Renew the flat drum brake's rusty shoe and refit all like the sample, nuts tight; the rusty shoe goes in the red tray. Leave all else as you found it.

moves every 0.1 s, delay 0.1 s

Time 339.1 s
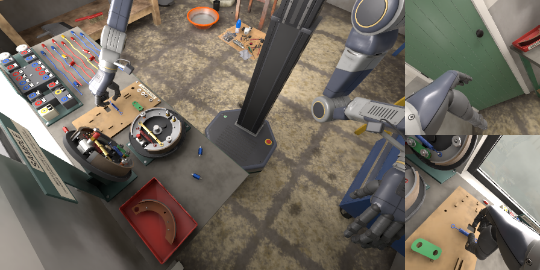C562 R414652367500600500431500428006t517532607i518562608m506544575r490540566l478539560e450554447 L593619262483596476556529577096t515512623i521394624m504394625r487393622l472396602e614630348

hold
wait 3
R501509500
R501518500
R500518500
R500512500
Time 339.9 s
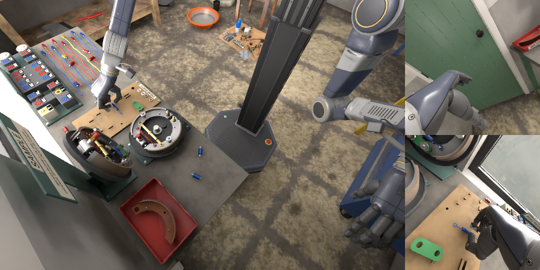C562 R414657367500600500431500428006t517532607i518562608m506544575r490540566l478539560e450558446 L593619262483596476556529577096t515512623i521394624m504394625r487393622l472396602e614630348

R501508501500501500500
R501505501
R501503501500500500500
hold
hold
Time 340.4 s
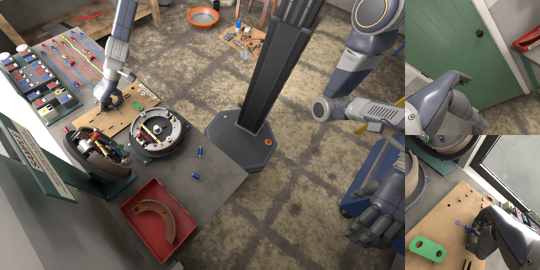C562 R414661367500600500431500428006t517532607i518562608m506544575r490540566l478539560e450562446 L593619262483596476556529577096t515512623i521394624m504394625r487393622l472396602e614630348

hold
Rt500505500i500495500
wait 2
Ri501495500
Rt500499499i500498499m500500499
Rt501501498i501497498m500500497r500501498l501500498
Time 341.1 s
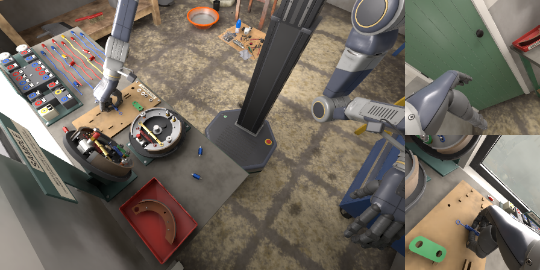C562 R414661367500600500431500428000t517536607i518558608m506544575r490540566l478539560e450562446 L593619262483596476556529577096t515512623i521394624m504394625r487393622l472396602e614630348

Rt501504496i501496496r500500497l501500497
Rt501505497i501496497m500500497
Rt500506498i501495498m500500497r500500497l501500497
Rm500500497r500500497
R501497500i501494498m500500497l501500498
